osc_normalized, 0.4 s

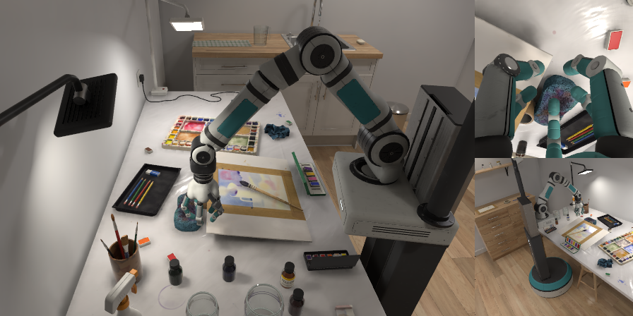R 584 98 123, 3 -1 -100, 95 -31 3, 51, tips 0 -34 147, 32 -10 147, 20 27 146, -19 27 147, -32 -10 147. Base. Camera 390 914 891, 9 -83 -55, -99 -13 3

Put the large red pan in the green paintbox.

[0.427, 0.529, -0.004, 0.004, 0.038, -0.239, 0.36, 0.000, 0.000, 0.000, 0.000, 0.000, 0.000, 0.000, 0.000, 0.000, 0.000, 0.000, 0.000, 0.000, 0.000, 0.000, 0.000, 0.000, 0.000]
